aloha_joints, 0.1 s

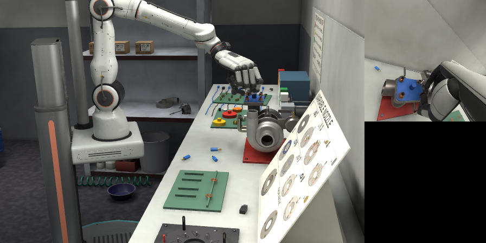R joints 16 -5 117 -63 41 61, 579 -248 1027, 14 -18 -97, 59 -78 22, 8, tips 24 46 155, 25 88 157, 9 61 105, -14 57 93, -30 55 85. Torso joints 427. Base. Camera 27 -1835 1450, 17 94 -30, 98 -19 -3
[0.280, -0.083, 2.047, -1.092, 0.724, 1.067, 0.06, 0.024, 0.046, 0.155, 0.025, 0.088, 0.157, 0.009, 0.061, 0.105, -0.014, 0.057, 0.093, -0.030, 0.055, 0.085, 0.427, 0.000, 0.000, 0.000]

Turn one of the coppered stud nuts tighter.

[0.296, -0.089, 2.062, -1.065, 0.674, 1.040, 0.06, 0.024, 0.046, 0.155, 0.025, 0.088, 0.157, 0.009, 0.062, 0.105, -0.014, 0.057, 0.093, -0.030, 0.055, 0.085, 0.427, 0.000, 0.000, 0.000]
